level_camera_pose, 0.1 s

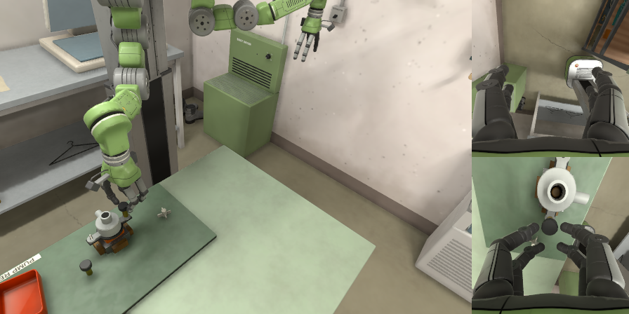R -246 621 513, 0 100 -1, -88 0 48, 32, tips 19 -25 147, 18 24 147, -18 18 145, -18 -18 145. L 345 458 1259, 0 100 0, -52 0 -86, 126, tips 18 74 147, 18 -74 147, -18 -74 147, -18 74 147. Base. Camera 745, 5 65 75, 100 -8 0
R438655378500600499412500548032t500500500i500500500m500500500r500500500 L586614565500600500448500414126t500500500i500500500m500500500r500500500 B500500500

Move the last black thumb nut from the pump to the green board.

R440655376499600500449500586033t499501500i500501500m500505501r500495501
